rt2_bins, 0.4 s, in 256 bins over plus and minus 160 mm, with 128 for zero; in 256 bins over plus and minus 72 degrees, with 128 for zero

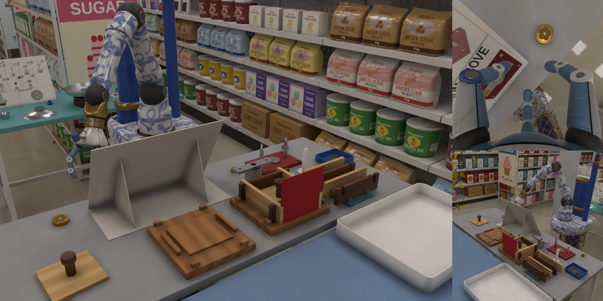R 380 -376 113, 28 -32 -90, -95 -21 -23, 65, tips 0 -41 146, 35 20 146, -35 20 146. Base. Camera 1565 -649 700, -76 51 -41, 56 83 -1

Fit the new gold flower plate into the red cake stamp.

0 128 128 128 128 128 128 138 128 128 128 128 128 128 128 128 128 131 101 128
